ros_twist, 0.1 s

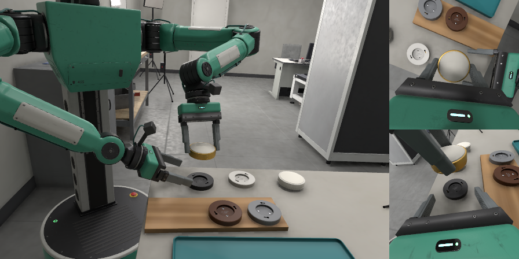R 623 47 44, 29 86 -43, 95 -32 0, 96. L 641 98 112, 42 -14 -90, -33 -94 -1, 74. Camera 1137 -317 418, -74 57 -37, 59 80 6

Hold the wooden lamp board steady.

right_twist: {linear: {x: 0.000, y: 0.000, z: 0.000}, angular: {x: 0.00, y: 0.00, z: 0.00}}
right_gripper: {position: 0.096}
left_twist: {linear: {x: 0.000, y: 0.000, z: 0.000}, angular: {x: 0.00, y: 0.00, z: 0.00}}
left_gripper: {position: 0.068}
